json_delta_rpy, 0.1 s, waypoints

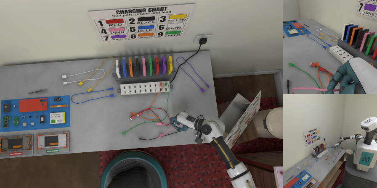R 367 -387 966, -12 53 -84, 93 37 10, 0, tips 19 39 105, 19 51 107, 7 45 63, -10 43 56, -22 42 51. Base. Camera 399 -235 2091, 16 -5 -99, -34 -94 -1

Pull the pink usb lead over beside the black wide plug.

{"arm": {"position": {"x": -0.4, "y": -1.3, "z": -1.9}, "rotation": {"roll": -0.2, "pitch": 0.0, "yaw": 0.0}, "thumb": {"thumb_x": 0.6, "thumb_y": 11.6, "thumb_z": -6.3}, "index": {"index_x": 2.6, "index_y": -12.0, "index_z": -8.3}, "middle": {"middle_x": -0.1, "middle_y": -1.3, "middle_z": 1.5}, "ring": {"ring_x": -0.2, "ring_y": -0.9, "ring_z": 0.6}, "little": {"little_x": 0.4, "little_y": -0.2, "little_z": 0.2}}}
